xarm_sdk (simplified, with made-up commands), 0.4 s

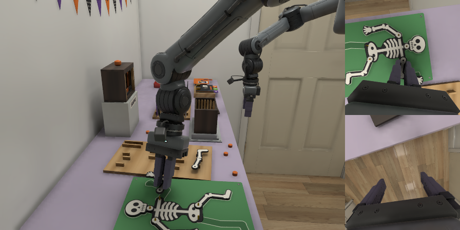R 390 27 23, 0 1 -100, 57 -82 -1, 94. L 241 694 51, -12 31 -94, 94 35 0, 15. Base. Camera -149 1039 441, 66 -65 -37, -70 -71 -1
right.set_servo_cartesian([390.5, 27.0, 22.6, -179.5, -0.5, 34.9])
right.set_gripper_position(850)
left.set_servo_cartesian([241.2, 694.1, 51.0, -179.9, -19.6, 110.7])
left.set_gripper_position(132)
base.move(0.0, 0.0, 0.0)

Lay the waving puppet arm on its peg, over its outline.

left.set_servo_cartesian([240.5, 695.2, 44.7, -180.0, -19.7, 111.1])
left.set_gripper_position(0)
